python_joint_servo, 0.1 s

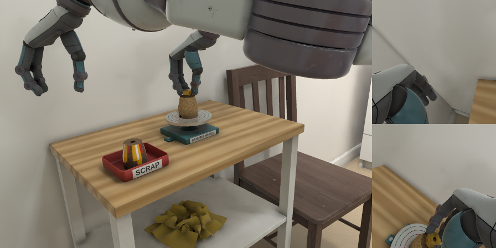R joints 142 9 -97 93 68 -89 101, 773 179 141, 0 2 -100, 96 -27 -1, 14, tips 10 38 152, 34 73 154, 5 73 154. L joints 139 56 -89 77 68 -76 46, 919 495 213, -1 0 -100, -91 -42 0, 66, tips 22 -15 153, 30 -101 154, 6 -101 155. Torso joints 272. Camera 336 946 347, 47 -81 -34, -87 -49 -5
right.servo_j([2.471, 0.148, -1.700, 1.618, 1.192, -1.562, 1.760])
right.gripper.move(0.014)
right.move_thumb(0.010, 0.038, 0.152)
right.move_index(0.034, 0.073, 0.154)
right.move_middle(0.005, 0.073, 0.154)
left.servo_j([2.421, 0.978, -1.560, 1.341, 1.183, -1.330, 0.810])
left.gripper.move(0.066)
left.move_thumb(0.022, -0.015, 0.153)
left.move_index(0.030, -0.101, 0.154)
left.move_middle(0.006, -0.101, 0.155)
torso.move(0.272)

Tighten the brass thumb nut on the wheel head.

right.servo_j([2.500, 0.096, -1.728, 1.563, 1.254, -1.660, 1.916])
right.gripper.move(0.001)
right.move_thumb(0.030, 0.074, 0.138)
right.move_index(0.030, 0.052, 0.145)
right.move_middle(0.007, 0.059, 0.147)
left.servo_j([2.424, 0.978, -1.560, 1.346, 1.181, -1.334, 0.814])
left.gripper.move(0.065)
